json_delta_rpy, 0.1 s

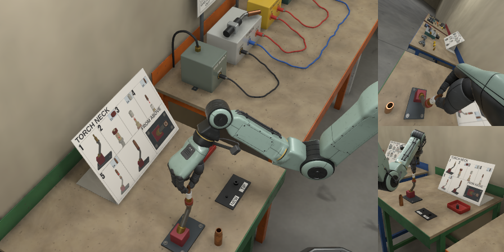R 554 297 231, 0 0 -100, 44 90 0, 0, tips 17 44 148, 22 68 149, 8 53 82, -13 48 73. Camera 101 1042 1434, 35 -59 -73, -87 -50 -2

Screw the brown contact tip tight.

{"arm": {"position": {"x": 0.0, "y": -0.5, "z": -0.1}, "rotation": {"roll": 0.0, "pitch": 0.2, "yaw": -8.6}, "middle": {"middle_x": 0.0, "middle_y": 0.0, "middle_z": -1.0}, "ring": {"ring_x": 0.0, "ring_y": 0.7, "ring_z": -1.5}}}
